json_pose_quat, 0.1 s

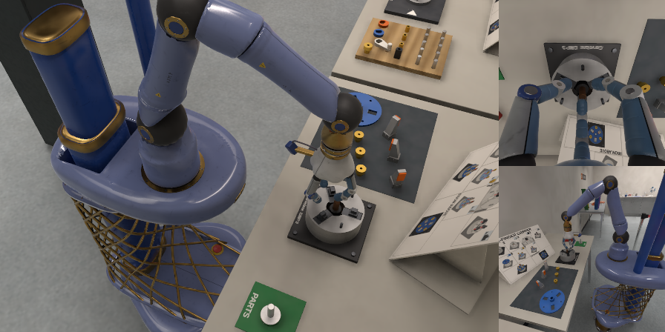R 446 41 962, 0 0 -100, 48 88 1, 34, tips 0 -25 146, 22 12 146, -22 13 147. Base. Camera 550 -569 1817, -27 56 -78, 91 42 -2
{"arm": {"position": [0.446, 0.041, 0.962], "rotation": [0.001, 0.246, 0.969, 0.003], "gripper": 0.034, "thumb": [0.000, -0.025, 0.146], "index": [0.022, 0.012, 0.146], "middle": [-0.022, 0.013, 0.147]}, "base": [0.000, 0.000, 0.000]}

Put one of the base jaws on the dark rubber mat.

{"arm": {"position": [0.448, 0.007, 0.956], "rotation": [0.001, 0.247, 0.969, -0.002], "gripper": 0.035, "index": [0.021, 0.013, 0.146]}}
